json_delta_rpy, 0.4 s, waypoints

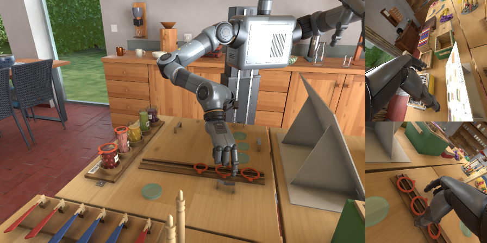R 586 -403 42, 0 0 -100, 100 -1 0, 53, tips 17 -1 124, 28 93 126, 6 43 75, -13 40 67. L 589 -44 384, 0 0 -100, -100 0 0, 96, tips 17 13 122, 29 -106 123, 6 -107 125, -18 -107 121. Base. Camera 1136 -672 458, -88 22 -41, 25 97 0

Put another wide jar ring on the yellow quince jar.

{"right": {"position": {"x": -0.4, "y": -0.1, "z": -16.2}, "grip": 0.48, "thumb": {"thumb_x": 0.1, "thumb_y": 5.3, "thumb_z": 0.1}, "index": {"index_x": -0.1, "index_y": -3.4, "index_z": 0.0}, "middle": {"middle_x": 0.0, "middle_y": 0.0, "middle_z": 0.1}, "ring": {"ring_x": 0.0, "ring_y": 0.0, "ring_z": 0.1}}, "left": {"position": {"x": 0.3, "y": -0.4, "z": 0.0}}, "base": {"forward": -0.2, "left": 0.0, "turn_left": 0.0}}
